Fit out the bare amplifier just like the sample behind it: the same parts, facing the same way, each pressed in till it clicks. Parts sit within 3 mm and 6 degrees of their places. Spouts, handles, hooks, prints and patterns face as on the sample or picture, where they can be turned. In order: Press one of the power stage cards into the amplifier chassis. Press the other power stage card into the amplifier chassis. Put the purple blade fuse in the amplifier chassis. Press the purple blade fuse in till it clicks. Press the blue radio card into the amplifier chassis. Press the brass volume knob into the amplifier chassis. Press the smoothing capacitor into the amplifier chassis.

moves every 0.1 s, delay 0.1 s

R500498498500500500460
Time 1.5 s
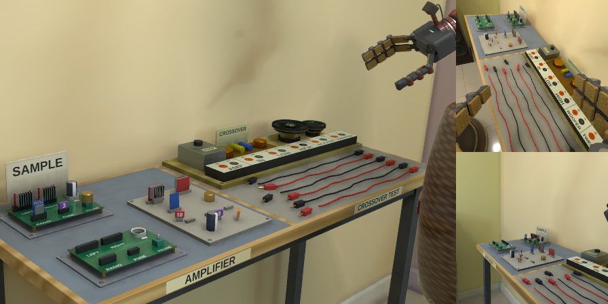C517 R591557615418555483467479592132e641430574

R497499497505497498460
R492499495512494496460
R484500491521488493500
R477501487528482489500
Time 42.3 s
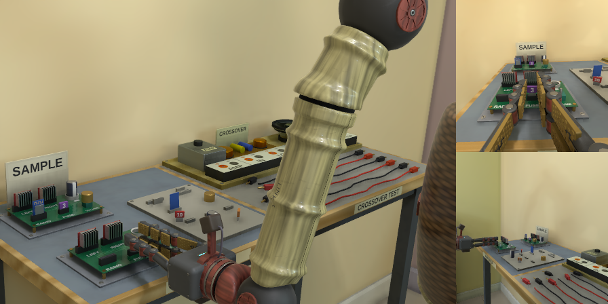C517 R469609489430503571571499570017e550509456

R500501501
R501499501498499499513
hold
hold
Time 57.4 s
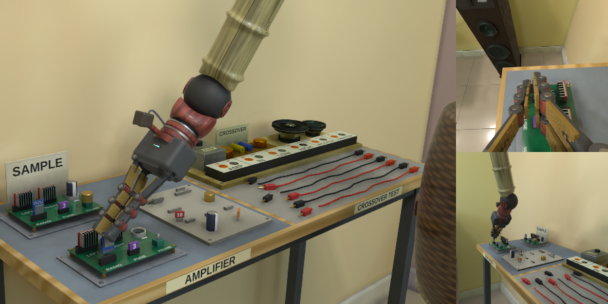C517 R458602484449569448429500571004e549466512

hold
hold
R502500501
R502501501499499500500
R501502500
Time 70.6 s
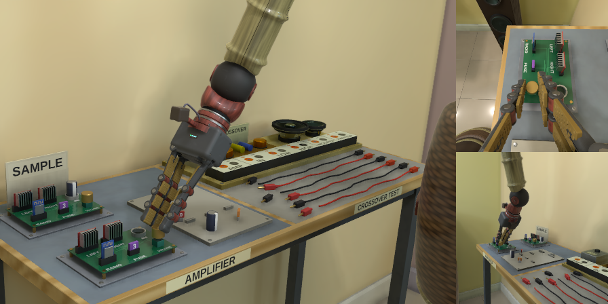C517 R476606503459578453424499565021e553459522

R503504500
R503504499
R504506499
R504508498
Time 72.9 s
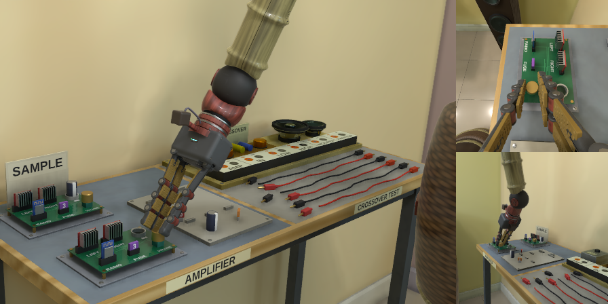C517 R476607503458578453424499565022e553460522

hold
hold
hold
R501494502
R503485503
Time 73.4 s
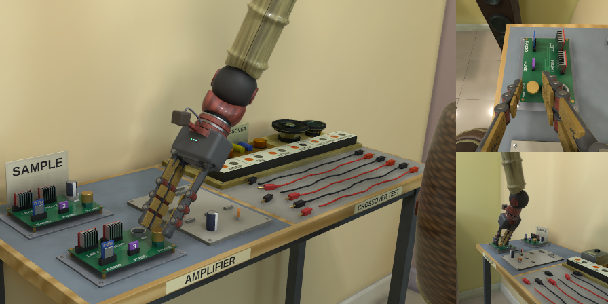C517 R477607503458578453424499565034e553460522

R509478508499500501500
R521476519497501502500
R532480531496502503503
R538487538495502504500
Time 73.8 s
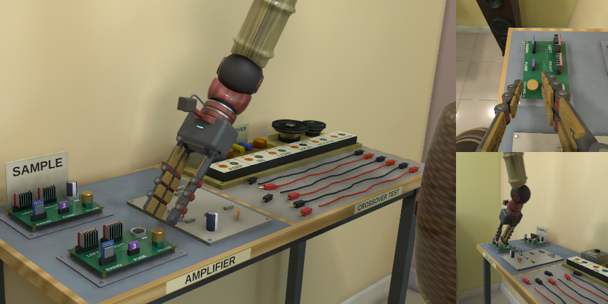C517 R480600506457577452425499566034e557455524

R539495539495502504500
R537501537495502504500
R531506530496501503500
R520511519497500502500
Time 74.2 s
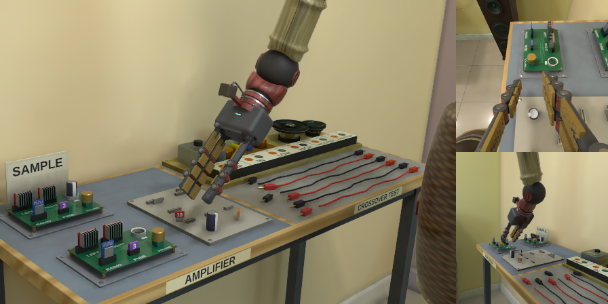C517 R496598523450570449427499568037e568454539

R510511509499500501500
R504507503
hold
hold
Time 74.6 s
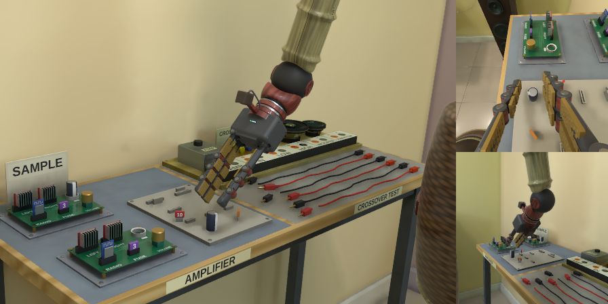C517 R500602527449568447427499569037e568457542

hold
hold
R501506500500498500500
R501512501500497500500
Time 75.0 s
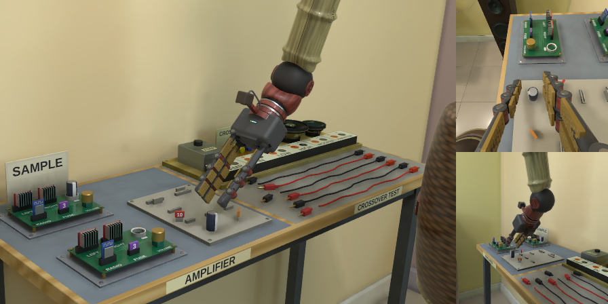C517 R500602527450569448427499569037e568457542

R501515501500497500500
R500512501500498500500
R501510499
R502507499
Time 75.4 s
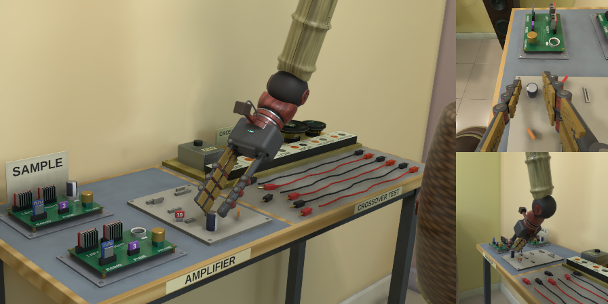C517 R500607528452569445425499566037e565463544

R502504499
R501502500
hold
hold
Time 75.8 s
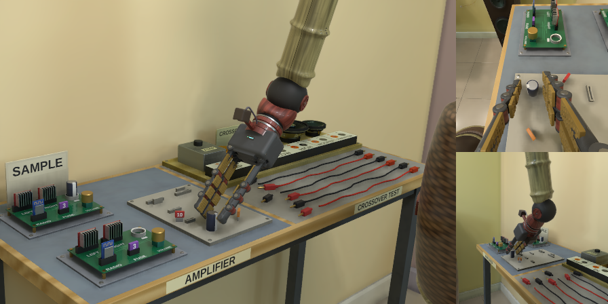C517 R500610527452569445424499566037e564465544

hold
R501498500500500500470
hold
hold
hold
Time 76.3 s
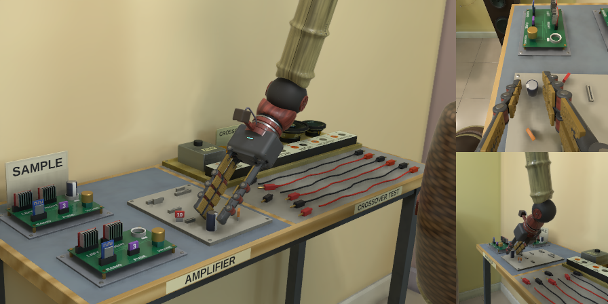C517 R500610527452569445424499566036e564465544

hold
hold
hold
hold
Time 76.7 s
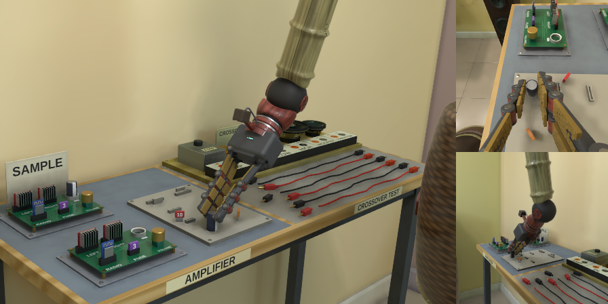C517 R500610527452569445424499566020e564465544

hold
hold
hold
hold
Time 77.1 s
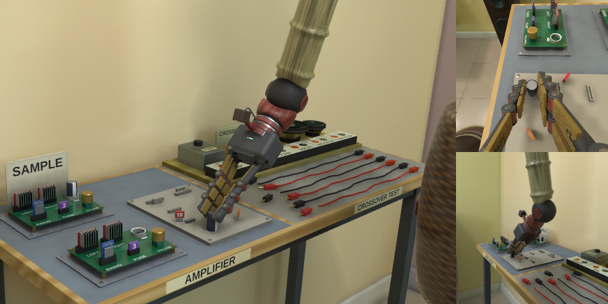C517 R500610527452569445424499566019e564465544

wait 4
R501489499
R499479498
R489469495500502500500
R478467489500505500500
R465472485500508500500
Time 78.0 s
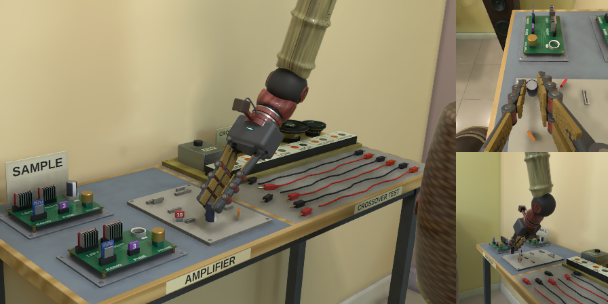C517 R498604527451569446425499566019e566459542

R458481481500509500500
R454491479500510500500
R453498480500510501500
R460507482500510501500
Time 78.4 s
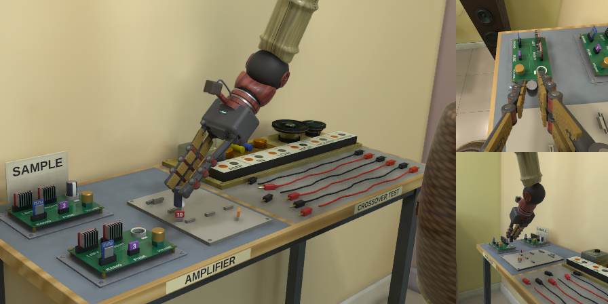C517 R482596519446569452433500575019e562454532

R468514486499508501500
R481517491500505501500
R492516497500503501500
R500510501
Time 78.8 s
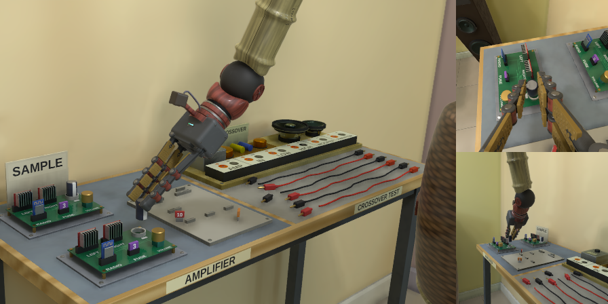C517 R468601513441569458442500581019e556461526

hold
hold
hold
hold
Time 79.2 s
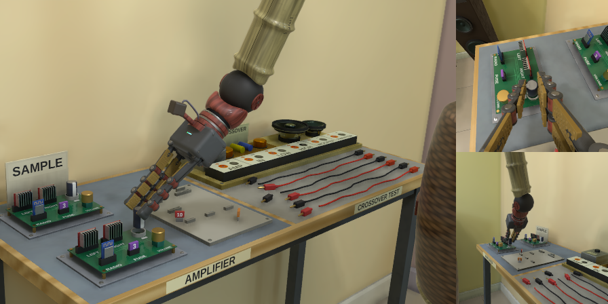C517 R468604513440569459443499582019e555463526

R501499500
R501500501
R501502501499500500500
R501502501
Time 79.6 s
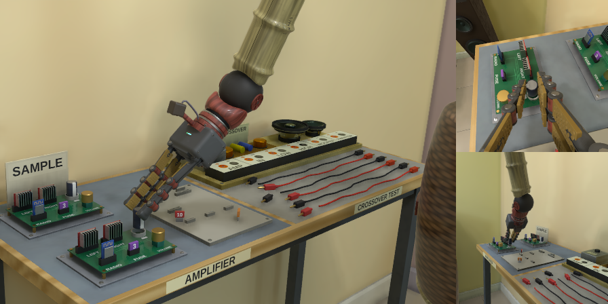C517 R467604513440569459443499582019e555464525

R502502500
R502502500
R502503500
R501502500
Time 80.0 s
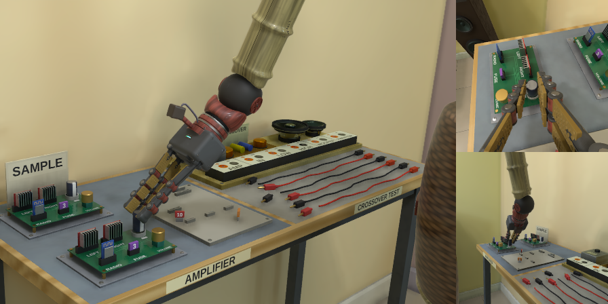C517 R467606513440568458443500582019e554465526

R502503500
R502504500
R503506500
R503508499
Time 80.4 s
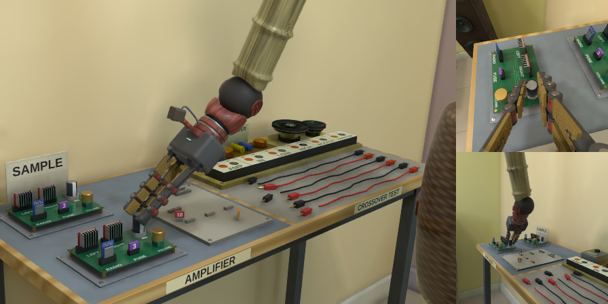C517 R467607513440568458443500582019e554466526

R504509498
R504509498
R505510498
R505512498
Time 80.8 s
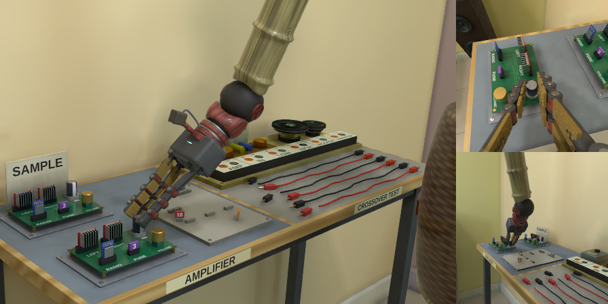C517 R467608513439567458443499582019e554468526

R506514497
R506516497
R507518496
R507521496
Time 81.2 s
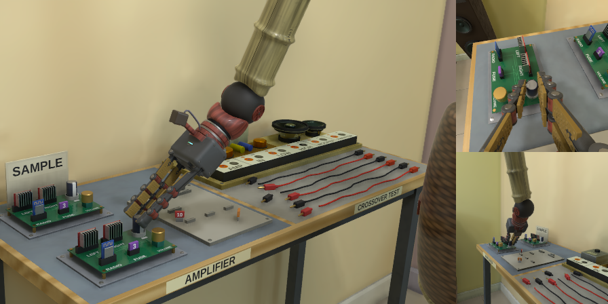C517 R467608513438566458443499582019e554469527

R508522496
R500499500500500499500
hold
hold
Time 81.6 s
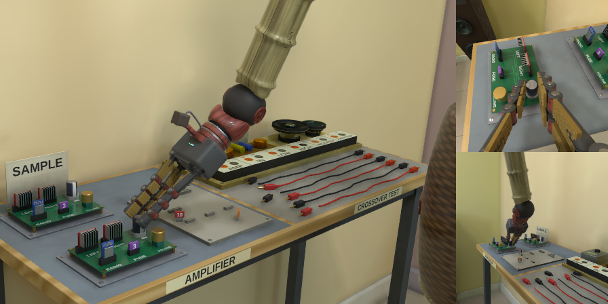C517 R467608513437565457443499582019e554470527

hold
hold
hold
R502498500
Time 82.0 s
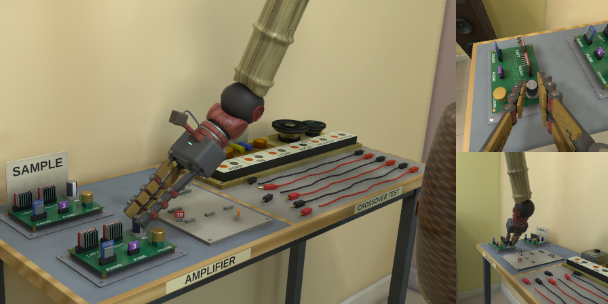C517 R467608513438566457443499582019e554469527

hold
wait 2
R502498500500500500514
hold
hold
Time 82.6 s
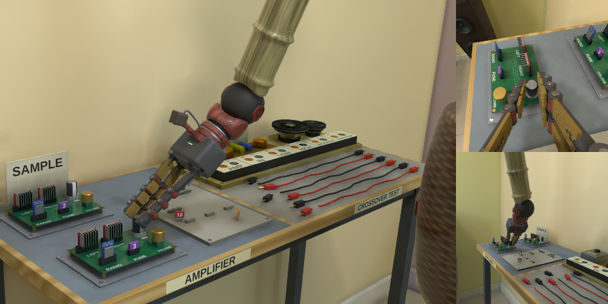C517 R467608513438566458443499582019e554468527

hold
hold
R501498501
R501498501
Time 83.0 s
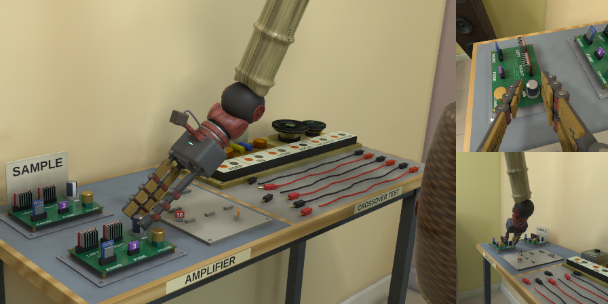C517 R467608513438566458443499582033e554468527

hold
R501497500
R500494500
R500490500500500501500
R501483501
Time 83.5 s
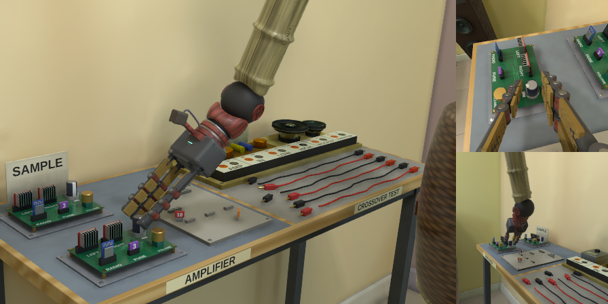C517 R467607513438566458443499582033e555467526

R503476502
R506469504
R511468506500500500540
R514468510500500500540
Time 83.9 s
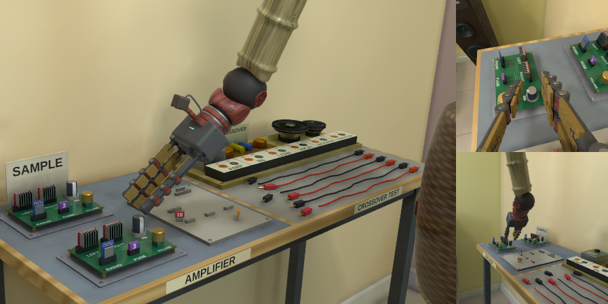C517 R469598514438566458443499582033e559458526

R517472512500500500540
R518478512500500500540
R516484510499499500540
R512489508499499500540
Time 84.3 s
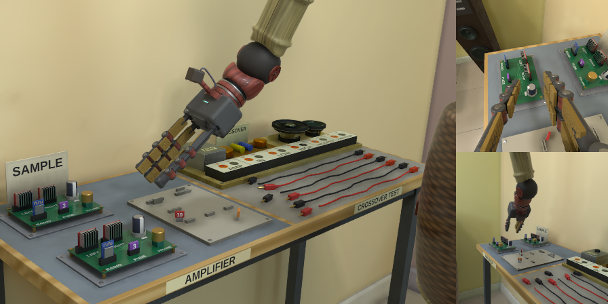C517 R475588518438566458443498582048e565450528

R508493505500500500540
R504496502500500500540
R502498501500500500540
R501499501500500500540
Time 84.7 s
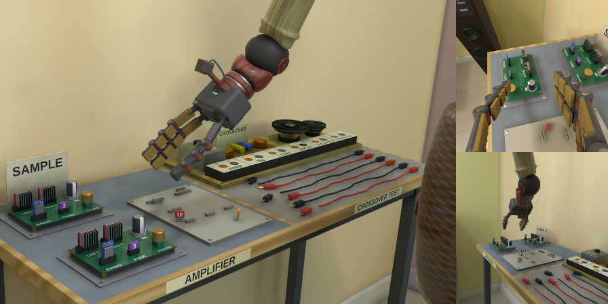C517 R477585520438566458443499582084e567448529

R501499500500500500540
R502498500500500500535
hold
hold
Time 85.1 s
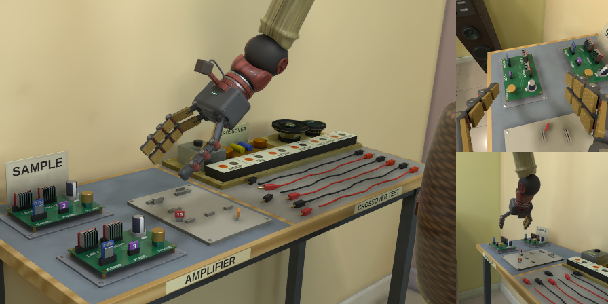C517 R477586520438566458443499582119e567448528

hold
hold
hold
hold
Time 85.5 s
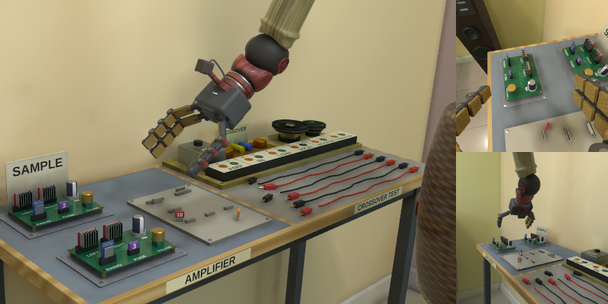C517 R477586520438566458443499582132e567448529

hold
hold
hold
hold
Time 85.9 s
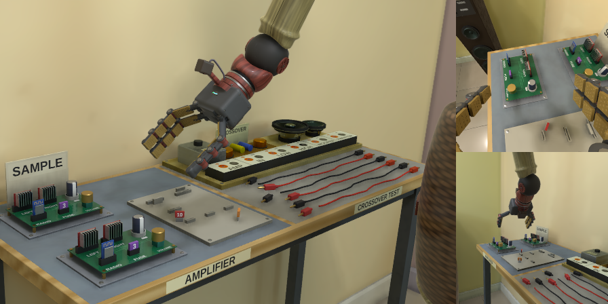C517 R477586520438566458443499582132e567448529

hold
hold
hold
hold
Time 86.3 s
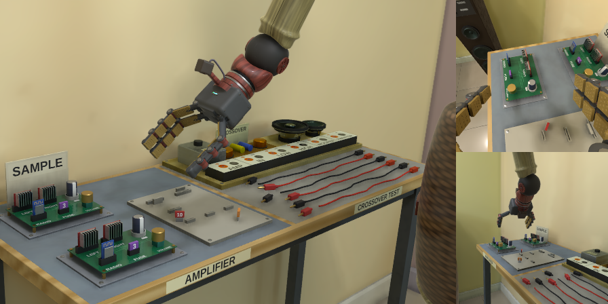C517 R477586520438566458443499582132e567448529

done
